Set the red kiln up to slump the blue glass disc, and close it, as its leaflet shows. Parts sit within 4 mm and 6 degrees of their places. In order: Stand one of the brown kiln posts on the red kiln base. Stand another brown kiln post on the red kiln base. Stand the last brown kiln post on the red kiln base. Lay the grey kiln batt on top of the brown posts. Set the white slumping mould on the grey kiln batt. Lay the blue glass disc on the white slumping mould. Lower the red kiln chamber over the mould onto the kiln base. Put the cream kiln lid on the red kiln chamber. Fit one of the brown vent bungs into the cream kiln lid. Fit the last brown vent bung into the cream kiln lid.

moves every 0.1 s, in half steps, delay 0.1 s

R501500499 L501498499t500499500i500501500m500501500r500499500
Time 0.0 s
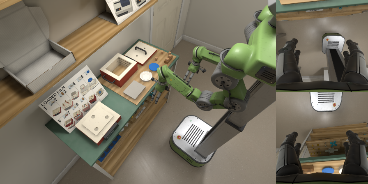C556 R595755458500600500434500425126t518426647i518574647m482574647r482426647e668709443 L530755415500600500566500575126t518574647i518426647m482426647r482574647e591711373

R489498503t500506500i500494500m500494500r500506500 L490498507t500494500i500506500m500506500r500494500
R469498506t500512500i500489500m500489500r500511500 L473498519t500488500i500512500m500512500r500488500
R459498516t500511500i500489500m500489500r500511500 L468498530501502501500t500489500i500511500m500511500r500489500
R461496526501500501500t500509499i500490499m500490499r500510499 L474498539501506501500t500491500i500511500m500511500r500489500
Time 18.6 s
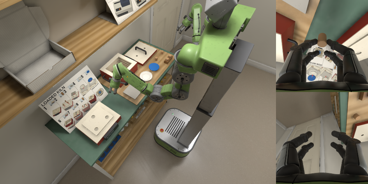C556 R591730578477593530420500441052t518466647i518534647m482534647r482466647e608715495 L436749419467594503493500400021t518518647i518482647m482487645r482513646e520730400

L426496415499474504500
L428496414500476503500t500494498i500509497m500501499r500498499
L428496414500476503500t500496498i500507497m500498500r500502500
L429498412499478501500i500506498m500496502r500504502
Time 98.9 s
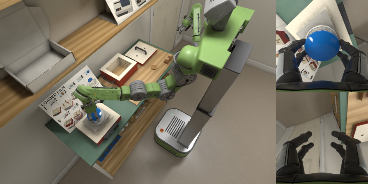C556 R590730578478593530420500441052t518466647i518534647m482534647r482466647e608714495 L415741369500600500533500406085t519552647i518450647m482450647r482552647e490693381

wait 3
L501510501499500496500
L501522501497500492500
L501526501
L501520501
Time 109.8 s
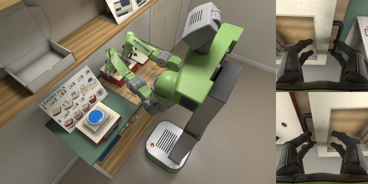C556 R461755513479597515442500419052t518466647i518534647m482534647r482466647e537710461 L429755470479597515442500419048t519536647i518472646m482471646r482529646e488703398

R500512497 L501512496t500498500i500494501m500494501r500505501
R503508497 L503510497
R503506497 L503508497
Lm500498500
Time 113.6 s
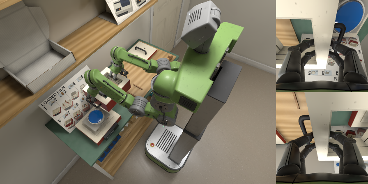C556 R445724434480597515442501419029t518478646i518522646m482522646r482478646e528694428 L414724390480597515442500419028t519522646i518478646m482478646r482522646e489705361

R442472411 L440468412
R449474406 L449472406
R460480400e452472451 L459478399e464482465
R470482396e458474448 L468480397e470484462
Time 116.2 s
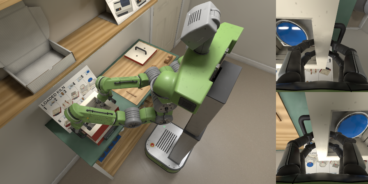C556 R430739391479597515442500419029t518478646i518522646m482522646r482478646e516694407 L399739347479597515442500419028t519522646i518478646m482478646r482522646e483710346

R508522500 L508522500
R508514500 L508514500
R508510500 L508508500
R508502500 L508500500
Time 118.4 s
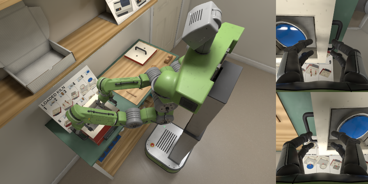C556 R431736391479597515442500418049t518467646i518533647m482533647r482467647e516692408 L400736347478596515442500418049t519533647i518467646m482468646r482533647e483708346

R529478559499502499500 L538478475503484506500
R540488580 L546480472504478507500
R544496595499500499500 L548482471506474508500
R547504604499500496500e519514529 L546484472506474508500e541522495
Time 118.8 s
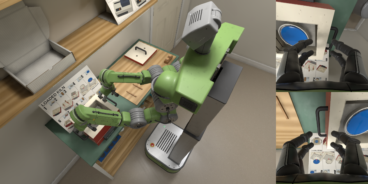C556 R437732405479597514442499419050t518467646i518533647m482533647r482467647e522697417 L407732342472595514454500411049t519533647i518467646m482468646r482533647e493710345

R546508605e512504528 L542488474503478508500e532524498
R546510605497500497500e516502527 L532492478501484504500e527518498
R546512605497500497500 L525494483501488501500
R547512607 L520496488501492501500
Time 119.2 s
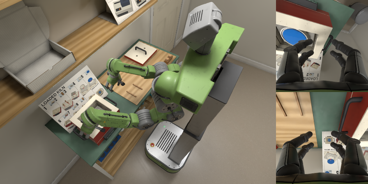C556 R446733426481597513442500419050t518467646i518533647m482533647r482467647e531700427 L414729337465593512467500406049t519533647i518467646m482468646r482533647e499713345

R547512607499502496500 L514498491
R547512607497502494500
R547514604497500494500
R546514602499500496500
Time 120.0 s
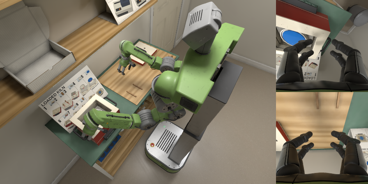C556 R464740470486599509442499419050t518467646i518533647m482533647r482467647e542705444 L416730335464593512469500405049t519533647i518467646m482468646r482533647e501714345

R547512604499502496500
R546514602499500496500
R544512604499500496500
R544514604499500496500
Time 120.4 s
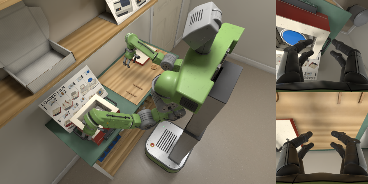C556 R473743491489599507441499419050t518467646i518533647m482533647r482467647e543706453 L416729335464593512469500405049t519533647i518467646m482468646r482533647e501714345

R544512604499500496500
R544512604499500496500
R544512604500502497500
R544514604500502497500
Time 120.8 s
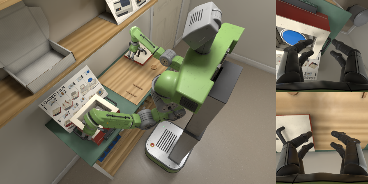C556 R482746513493600504441499419050t518467646i518533647m482533647r482467647e543704465 L416729335464593512469500405049t519533647i518467646m482468646r482533647e501714345

R541514604500500497500
R540514603500500497500 L503498500
R537514597500500497500
R533514587
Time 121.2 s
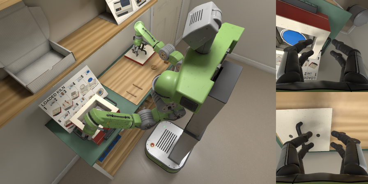C556 R490749535495600502441499419050t518467646i518533647m482533647r482467647e542701478 L416729335464593512469500405049t519533647i518467646m482468646r482533647e501714345

R525514572
R518512553503502500500
R511510535
R505506521503500500500
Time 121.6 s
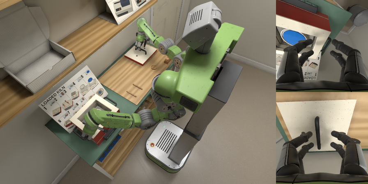C556 R495753550496600502441499420050t518467646i518533647m482533647r482467647e542699486 L416729335464593512469500405049t519533647i518467646m482468646r482533647e501714345

R503504511
hold
Re496528507
Re494528506
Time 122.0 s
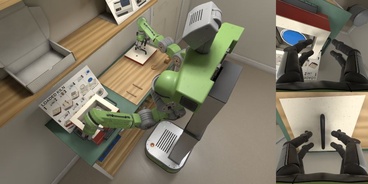C556 R495753552496600503441500419050t518467646i518533647m482533647r482467647e542699487 L416729335464593512469500405049t519533647i518467646m482468646r482533647e501714345

Re494522506
Re494520506
hold
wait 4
R497514500t500504500i500495500m500495500r500505500e496490501
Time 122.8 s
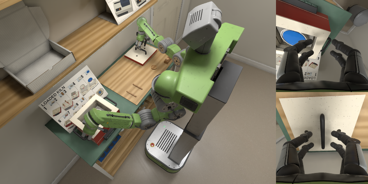C556 R495753552496600503441500419050t518467646i518533647m482533647r482467647e541699487 L416729335464593512469500405049t519533647i518467646m482468646r482533647e501714345

R493530499499498499500
R496542499t500504500i500495500m500495500r500505500
R499544499i500496499m500496499r500503499
R501536499t500509498i500486496m500486496r500514496
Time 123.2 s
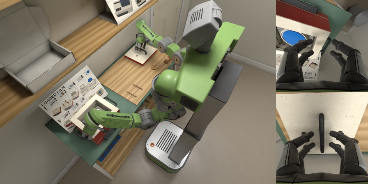C556 R494761552497600502442500419040t518472646i518527646m482527646r482472646e540700488 L416729335464593512469500405049t519533647i518467646m482468646r482533647e501713345

R501526499t500501500i500498500m500498500r500502500
R504514499t500506499i500491498m500491498r500509498
Rt500497501i500506502m500506502r500494502
hold
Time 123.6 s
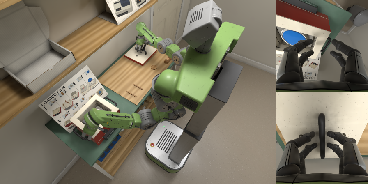C556 R494765552497600502442500419027t518477645i518520645m482520645r482480645e541701488 L416729335464593512469500405049t519533647i518467646m482468646r482533647e501713345

hold
Rt500502501i500498501m500498501r500502501
Rt500504500i500495500m500495500r500505500
Rt500504500
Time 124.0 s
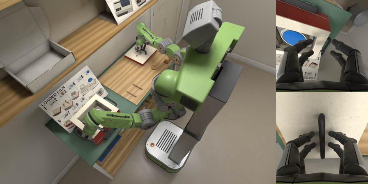C556 R494765552497600502442500419031t518476647i518523647m482523647r482477647e541701488 L416729335464593512469500405049t519533647i518467646m482468646r482533647e501713345

Rt500505500i500495500m500495500r500505500
Rt500504500i500495500m500495500r500505500
Rt500505500i500495500m500495500r500505500
Rt500505500i500495500m500495500r500505500
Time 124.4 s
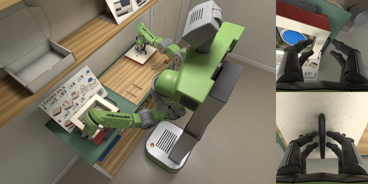C556 R494765552497600502442500419020t518482646i518517647m482517647r482482647e541701488 L416729335464593512469500405049t519533647i518467646m482468646r482533647e501713345

Rt500504500i500495500m500495500r500505500
Rt500505500i500495500m500495500r500505500
Rt500505500i500495500m500495500r500505500
Rt500505500i500495500m500495500r500505500
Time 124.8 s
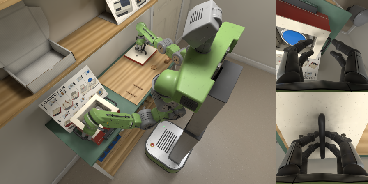C556 R494765552497600502442500419008t518488646i518511647m482512647r482488647e541701488 L416729335464593512469500405049t519533647i518467646m482468646r482533647e501713345

Rt500505500i500495500m500495500r500505500
Rt500505500i500495500m500495500r500505500
Rt500505500i500495500m500495500r500505500
Rt500503499i500495498m500495498r500505498
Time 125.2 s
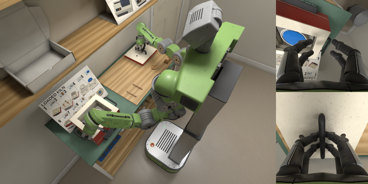C556 R494765552497600502442500419000t518494647i518507647m482506647r482493647e541701488 L416729335464593512469500405049t519533647i518467646m482468646r482533647e501713345

Rt500510495i500484492m500484492r500516492
R501494499t500505498i500491497m500492497r500508497
R500478497t500504499i500493498m500494498r500506498
R501462493t500503499i500494498
R498458479t500508496i500489494m500488494r500511495
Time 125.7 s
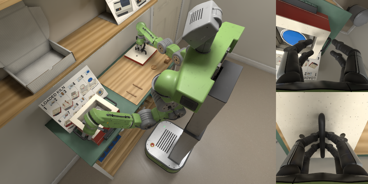C556 R494763552497600502442500419000t518493647i518505647m482506648r482494647e541701487 L416729335464593512469500405049t519533647i518467646m482468646r482533647e501713345

R492448462t500517491i500477486m500476486r500523487
R485448435t500524485i500467477m500467477r500533478e501510459
R481442413t500523486i500468478m500468479r500531479e500514448
R476446399t500521487m500473482r500527482e499516443
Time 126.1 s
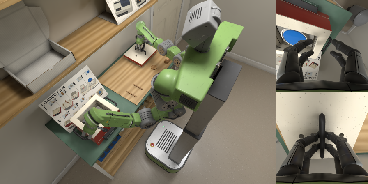C556 R491756540497600502442500419000t519495646i518504646m482503645r482495646e542704479 L416729336464593511469500405049t519533647i518467646m482468646r482533647e501713345

R471456392t500520488i500469480m500470481r500531480e500506439 Le497502500
R468466389t500520488i500470480
R467466390m500471481
R467464390
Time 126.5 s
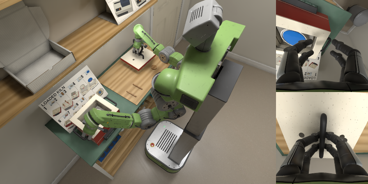C556 R486751520497600503442500419000t519496645i518504646m482502646r482496646e543706465 L416729335464593512469500405049t519533647i518467646m482468646r482533647e501713345

R467464390
R468464389r500531479
R466464389
R464462390
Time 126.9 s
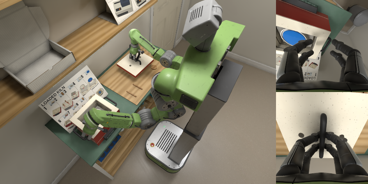C556 R479747498497600503442500419000t519496645i518504646m482503646r482496647e544705454 L416729335464593512469500405049t519533647i518467646m482468646r482533647e501713345

R463460392
R463460392
R463460392
R461458393
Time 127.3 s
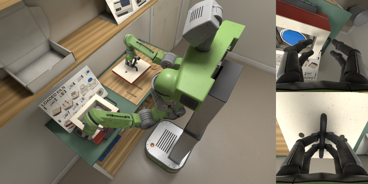C556 R472742476497600503442501419000t519496645i518504646m482502645r482496646e542700445 L416730335464593512469500405049t519533647i518467646m482468646r482533647e501713345

R460456395
R457452398
R456450399
R453448402
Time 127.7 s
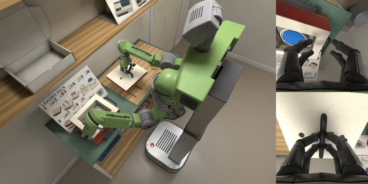C556 R463735454497600503442501419000t519496645i518504646m482502646r482496647e537693438 L416730335464593512469500405049t519533647i518467646m482468646r482533647e501713345

R452444406e453466468
R452440409e448460467 Le497504500
R452440412
R452440409
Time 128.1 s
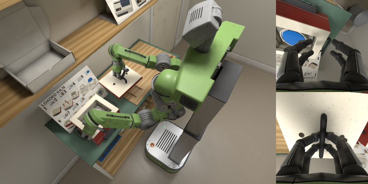C556 R452726434497600503442501419000t519496645i518504646m482502646r482495647e527685431 L416729335464593512469500405049t519533647i518467646m482468646r482533647e501714345

R453444407e444460460
R454454403 Le500498500
R457466403
R463482409e457480456
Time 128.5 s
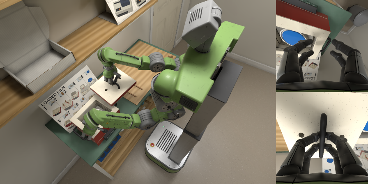C556 R441718415498600503442501419000t519496645i518504646m482502646r482496647e515677421 L416730335464593512469500405049t519533647i518467646m482468646r482533647e501713345

R470496421e462488458
R479506441e474494469
R487504459
R497502483
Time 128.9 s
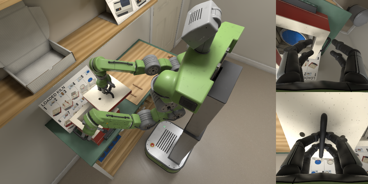C556 R435720399498600503441501419000t519496645i518504646m482502646r482495647e510676414 L416730335464593512469500405049t519533647i518467646m482468646r482533647e501714345

R503492497
hold
hold
hold
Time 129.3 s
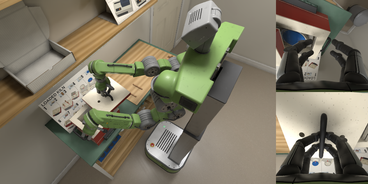C556 R434722398497600502442500419000t519496645i518504646m482502646r482495647e510677414 L416730335464593512469500405049t519533647i518467646m482468646r482533647e501714345

hold
R506486500
R507486501
R509486503
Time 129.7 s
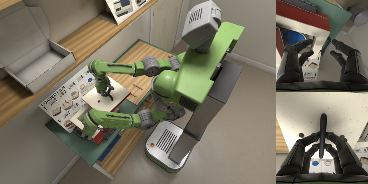C556 R434721398497600502442500419000t519496645i518504646m482502646r482496646e510677414 L416730335464593512469500405049t519533647i518467646m482468646r482533647e501714345

hold
hold
hold
B500503500
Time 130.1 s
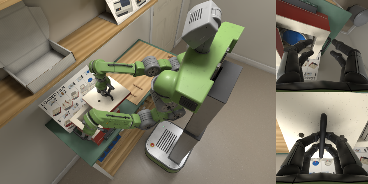C556 R434721398497600502442500419000t519496645i518504646m482502646r482496647e510677414 L416730335464593512469500405049t519533647i518467646m482468646r482533647e501714345

B500510500
B500522500
B499533500
B499542500
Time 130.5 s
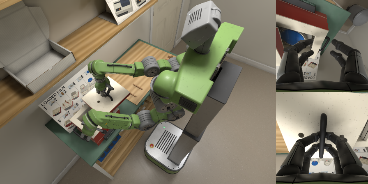C556 R432721395497600502442499419000t519496645i518504646m482502646r482496647e505677408 L413729332464593511469500405049t519533647i518467646m482468646r482533647e496714338

B499547499
B499548499
B499545499
B499538500
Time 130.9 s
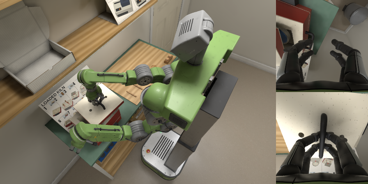C556 R418721374497600503442500419000t519496645i518504646m482502646r482495647e495677392 L400730312465593512469501405049t519533647i518467646m482468646r482533647e485714322

B499528500
B499516500
hold
hold
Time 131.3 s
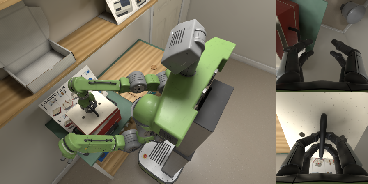C556 R414721368497600502441500419000t519496645i518504646m482502646r482497646e491677386 L396730306465593512469500405049t519533647i518467646m482468646r482533647e481714316

hold
hold
R501490493
hold
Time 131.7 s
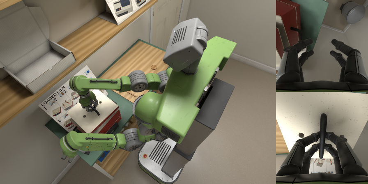C556 R415721370497600502441500419000t519496645i518504646m482502646r482496646e490677385 L396729307464593512469500405049t519533647i518467646m482468646r482533647e481714316

hold
hold
hold
hold
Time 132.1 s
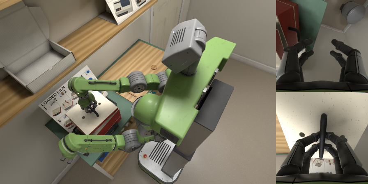C556 R414721369497600502441500419000t519496645i518504646m482502646r482495647e490677385 L396730306465593512469500405049t519533647i518467646m482468646r482533647e481714316

R507488501
hold
hold
hold
